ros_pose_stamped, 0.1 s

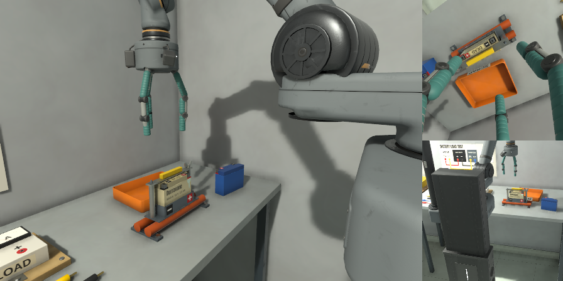R 596 -92 1062, 0 0 -100, -23 97 0, 95. Base. Camera 149 358 1167, 54 -82 -21, -84 -55 1
pose: {position: {x: 0.5962, y: -0.0925, z: 1.0618}, orientation: {x: 0.114, y: -0.993, z: 0.000, w: 0.002}}
gripper: {position: 0.0950}
base: {forward: 0.0000, left: 0.0000, turn_left: 0.000}

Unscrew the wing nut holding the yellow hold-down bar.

pose: {position: {x: 0.5990, y: -0.1365, z: 1.0438}, orientation: {x: 0.170, y: -0.985, z: 0.000, w: 0.002}}
gripper: {position: 0.0550}
